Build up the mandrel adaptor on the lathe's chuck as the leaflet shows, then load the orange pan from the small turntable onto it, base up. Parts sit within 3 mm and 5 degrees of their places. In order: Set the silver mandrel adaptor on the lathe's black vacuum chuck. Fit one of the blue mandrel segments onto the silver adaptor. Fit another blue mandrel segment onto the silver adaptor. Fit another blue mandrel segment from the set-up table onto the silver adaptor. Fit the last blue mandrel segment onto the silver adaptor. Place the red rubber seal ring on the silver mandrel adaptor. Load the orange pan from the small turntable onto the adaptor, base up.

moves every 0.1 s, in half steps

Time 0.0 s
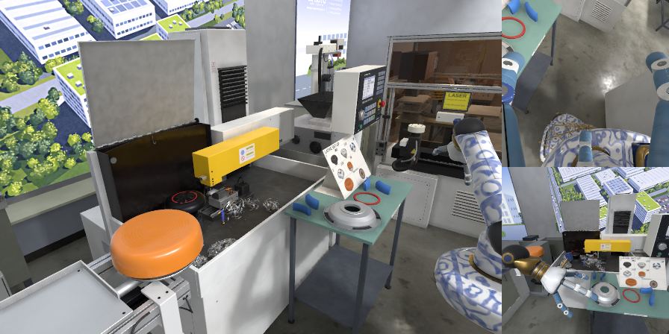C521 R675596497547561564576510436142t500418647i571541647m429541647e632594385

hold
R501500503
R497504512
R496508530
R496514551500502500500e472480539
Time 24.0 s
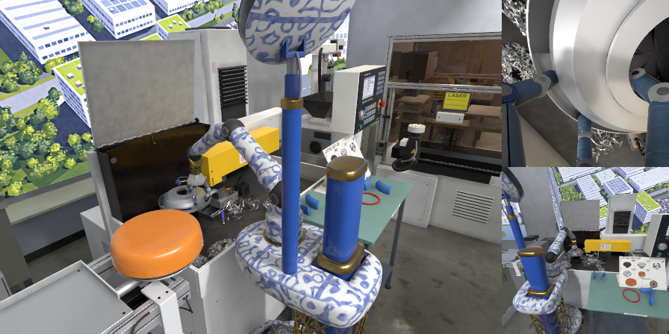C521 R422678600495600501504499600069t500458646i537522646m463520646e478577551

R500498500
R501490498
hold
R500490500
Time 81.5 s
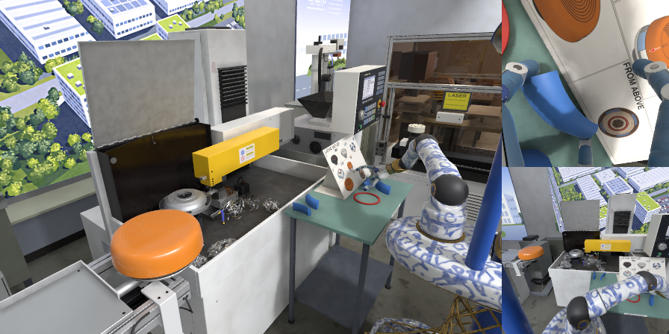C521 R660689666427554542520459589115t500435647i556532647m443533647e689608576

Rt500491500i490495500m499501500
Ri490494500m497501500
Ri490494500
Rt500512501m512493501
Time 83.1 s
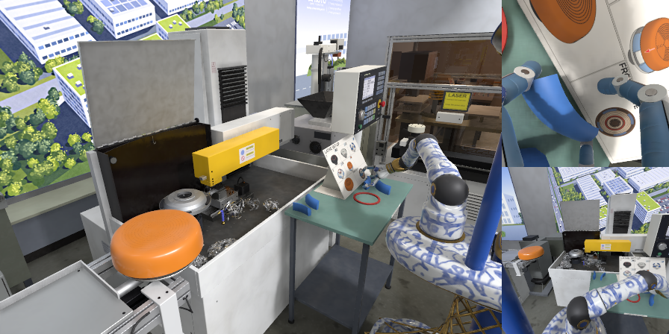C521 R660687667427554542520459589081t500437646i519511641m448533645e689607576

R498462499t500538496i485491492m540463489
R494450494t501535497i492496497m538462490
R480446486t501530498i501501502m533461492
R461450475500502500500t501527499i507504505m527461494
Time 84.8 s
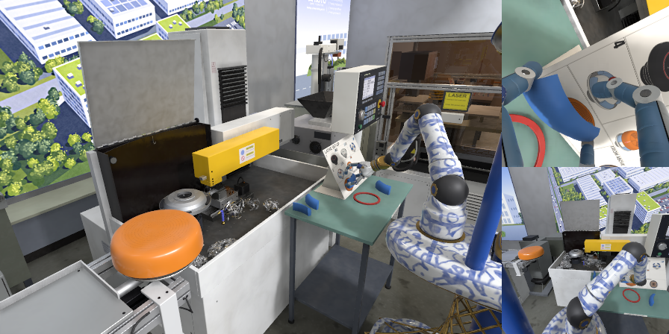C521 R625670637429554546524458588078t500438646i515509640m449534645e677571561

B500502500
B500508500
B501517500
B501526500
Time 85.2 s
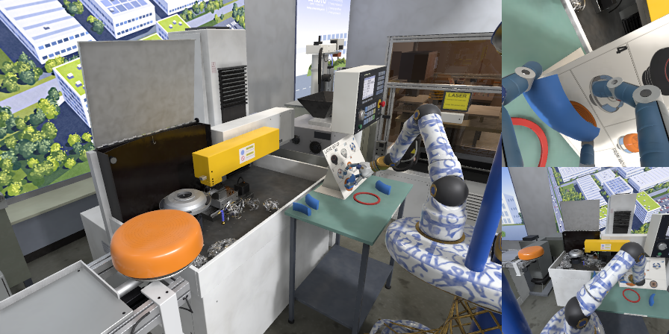C521 R623670634429554545524458588078t500438646i516509641m449534645e674571559

B501535501
B501542501
B502548501
Rt501527499m525464495 B502554501
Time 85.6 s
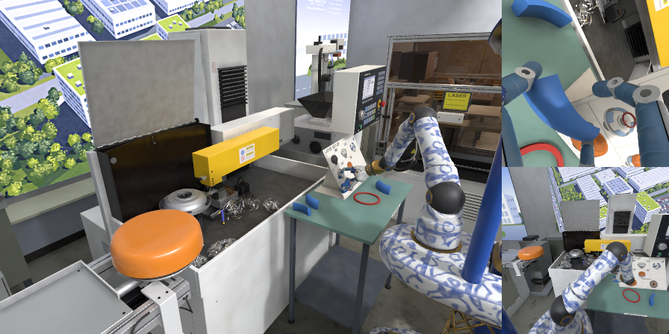C521 R611670621429554545524458588078t500438646i516509641m449534645e663571546

B502557501
B502559501
B503559501
B503558501
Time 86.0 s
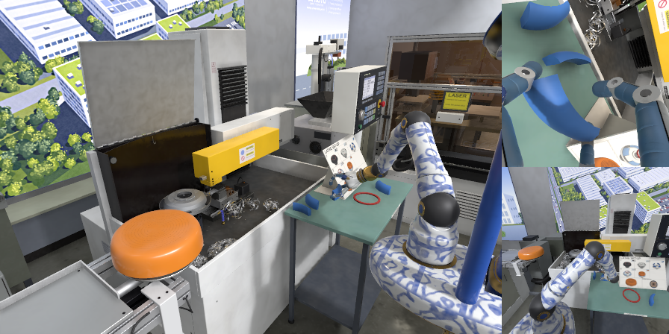C521 R594670602429554545524458588078t500438646i516509641m449534645e646571527

B502555501
B502552500
B502545500
B501538501
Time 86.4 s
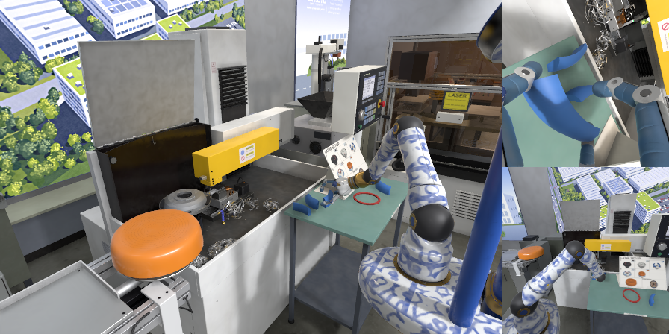C521 R580670586429554545524458588078t500438646i516509641m449534645e632571511

B501530501
B501522500
B500512500
B501504500
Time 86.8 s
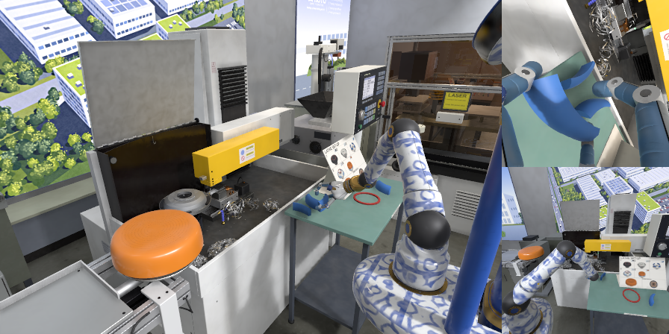C521 R573670578429554545524458588078t500438646i516509641m449534645e625571503

B504501500
B508501500
B512501500
B516502500
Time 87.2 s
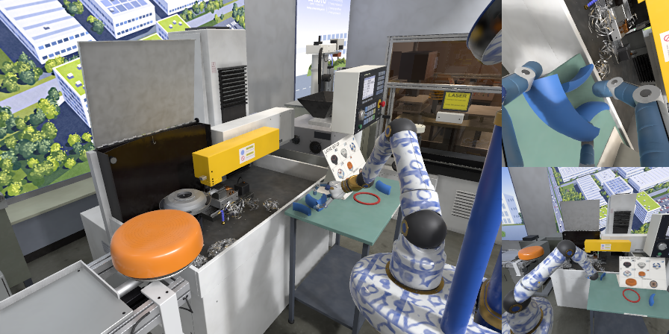C521 R571670580429554545524458588078t500438646i516509641m449534645e623571505

B520502500
B524503500
B528503500
B532504500
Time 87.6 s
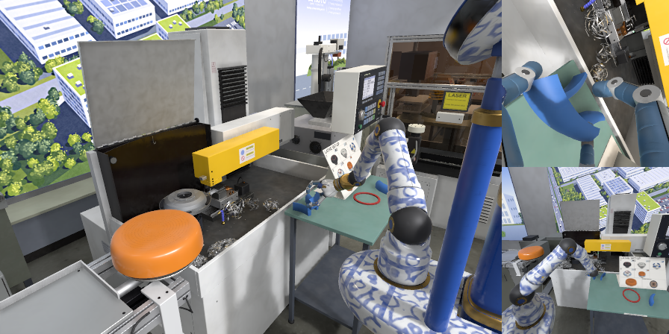C521 R562670585429554545524458588078t500438646i516509641m449534645e614571510

B535504500
B538505500
B541505500
B544506500
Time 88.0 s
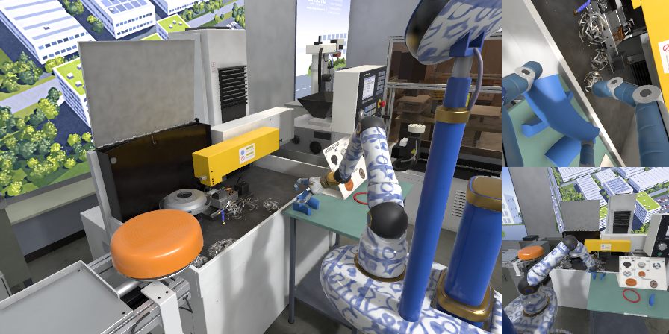C521 R549670593429554545524458588078t500438646i516509641m449534645e600571518

B546506500
B547506500
B548506500
B548506500
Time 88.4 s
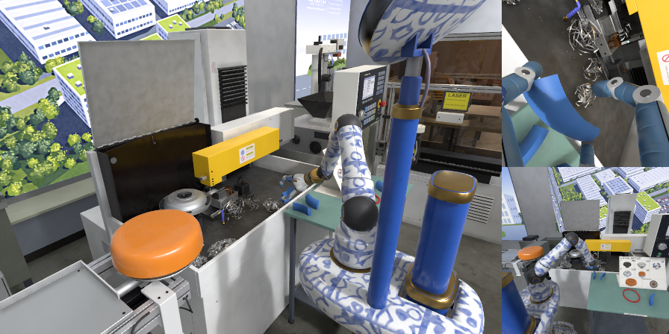C521 R531670604429554545524458588078t500438646i516509641m449534645e583571529

B549506500
B550506500
B549506500
B549506500
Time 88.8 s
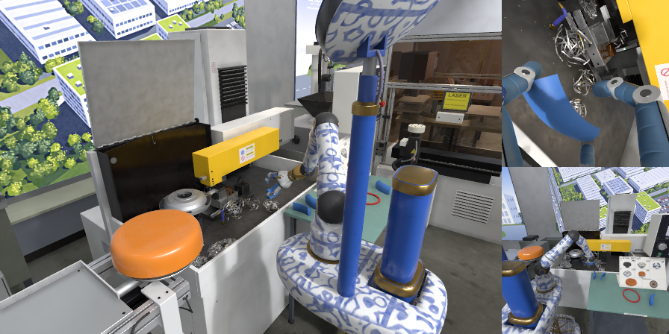C521 R513670615429554545524458588078t500438646i516509641m449534645e565571540

B547506500
B546506500
B544506500
B542506500
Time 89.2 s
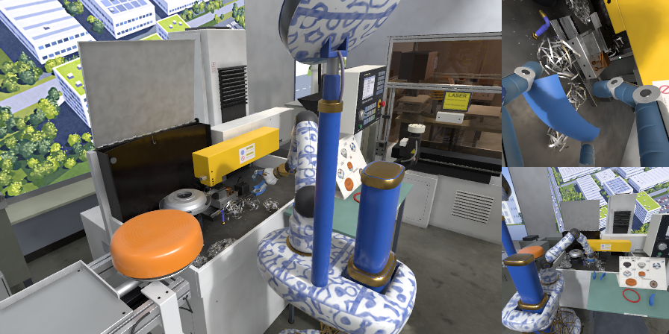C521 R496670626429554545524458588078t500438646i516509641m449534645e548571550

B539505500
B537504500
B533504500
B529504500
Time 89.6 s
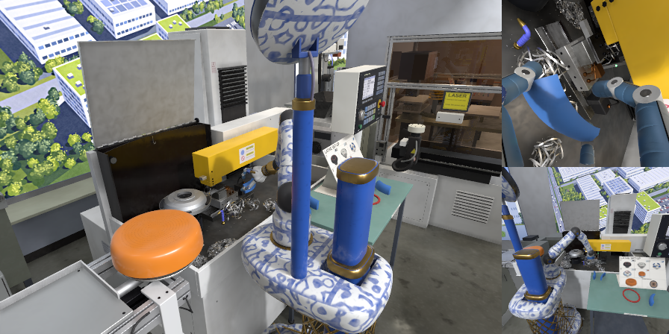C521 R483670634429554545524458588078t500438646i516509641m449534645e535571559

B526503500
B522503500
B518502500
B513502500
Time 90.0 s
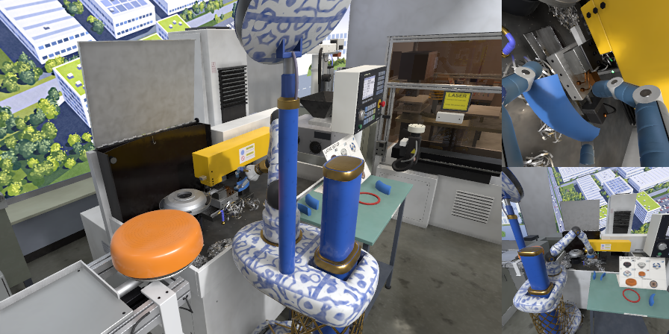C521 R474670639429554545524458588078t500438646i516509641m449534645e526571564

B509501500
hold
hold
hold
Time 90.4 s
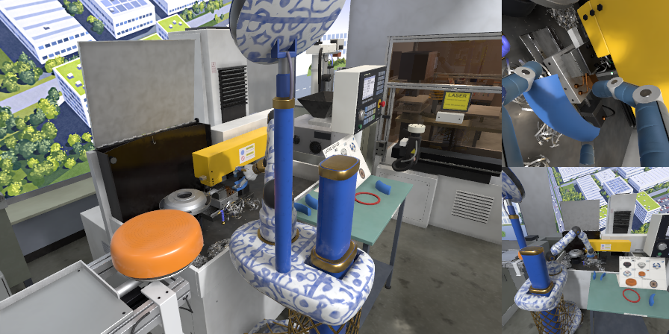C521 R473670640429554545524458588078t500438646i516509641m449534645e524571565

hold
hold
hold
R498498499
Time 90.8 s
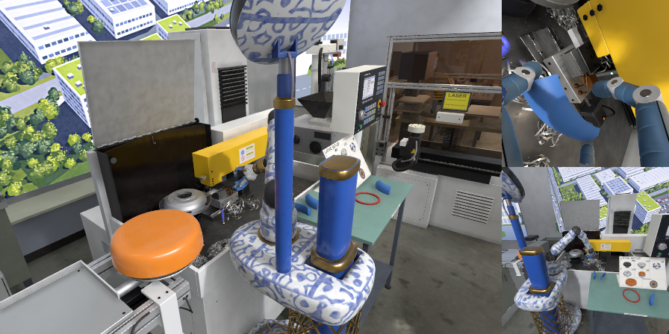C521 R473670640429554545524458588078t500438646i516509641m449534645e525571565

R487498495
R473496486500502500500
R451492476
R433486465501504498500
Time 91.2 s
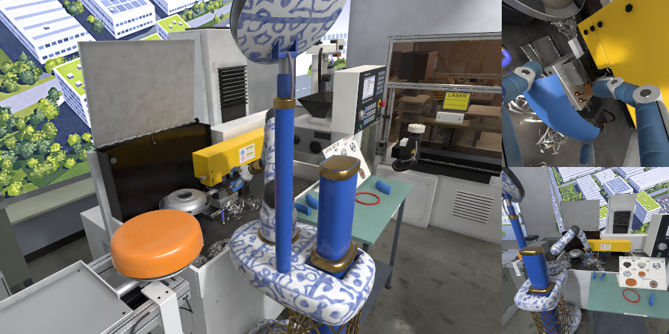C521 R465669637429554546525458587078t500438646i516509641m449534645e522569564

R414484449501506498500
R408482436501506498500
R408480427500506500500
R413478419498506499500
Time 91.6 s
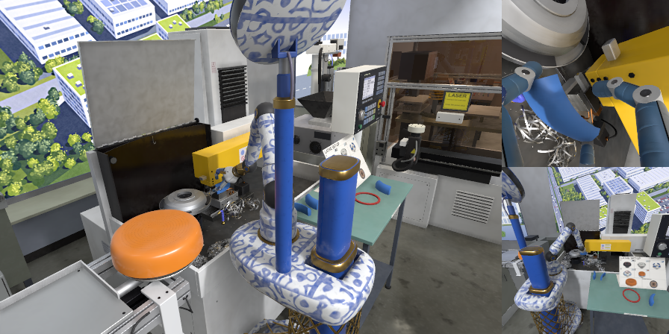C521 R446665623432554549528458586078t500438646i516509641m449534645e511562558

R422478412500506500500
R429478407500506500500
R439480406500506500500
R449484409500506500500
